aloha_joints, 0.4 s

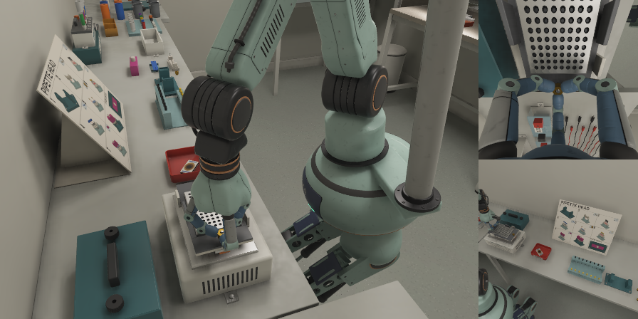R joints -43 13 111 -10 48 -111, 308 292 115, 1 0 -100, -94 35 0, 12, tips 0 -15 131, 12 7 131, -12 7 131. Torso joints 192. Base. Camera 343 715 587, -12 -80 -59, -99 15 0
[-0.746, 0.232, 1.942, -0.172, 0.833, -1.930, 0.08, 0.000, -0.015, 0.131, 0.012, 0.007, 0.131, -0.012, 0.007, 0.131, 0.192, 0.000, 0.000, 0.000]

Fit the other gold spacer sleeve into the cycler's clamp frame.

[-0.745, 0.241, 1.948, -0.174, 0.818, -1.928, 0.00, 0.000, -0.012, 0.130, 0.008, 0.005, 0.129, -0.009, 0.005, 0.129, 0.192, 0.000, 0.000, 0.000]
